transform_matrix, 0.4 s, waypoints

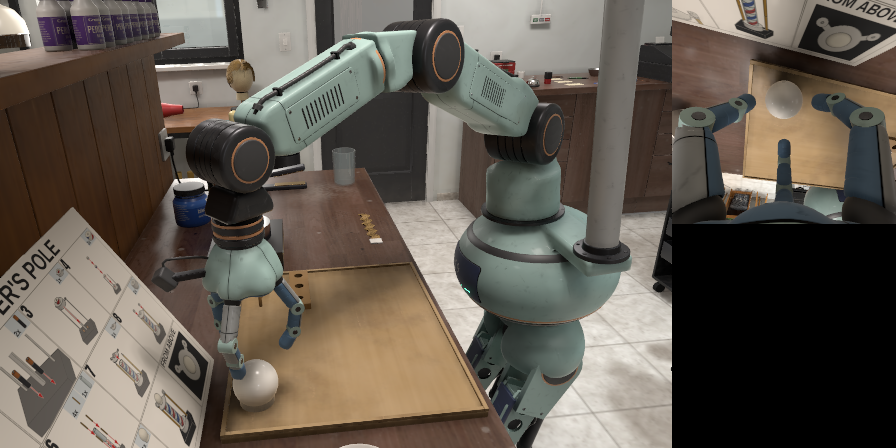R 521 419 97, 1 0 -100, -29 -96 0, 72, tips 0 -44 147, 38 21 146, -38 22 147. Base. Camera 454 982 494, -8 -92 -39, -99 10 -3
matrix: 0.957 -0.290 0.006 0.521 -0.290 -0.957 0.002 0.419 0.005 -0.004 -1.000 0.097; gripper: 0.072; thumb: 0.000 -0.044 0.147; index: 0.038 0.021 0.146; middle: -0.038 0.022 0.147
base: 0.000 0.000 0.000

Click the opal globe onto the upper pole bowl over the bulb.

matrix: 0.959 -0.282 0.007 0.520 -0.282 -0.959 0.012 0.418 0.004 -0.014 -1.000 0.046; thumb: 0.000 -0.044 0.146; index: 0.038 0.022 0.146; middle: -0.038 0.023 0.146
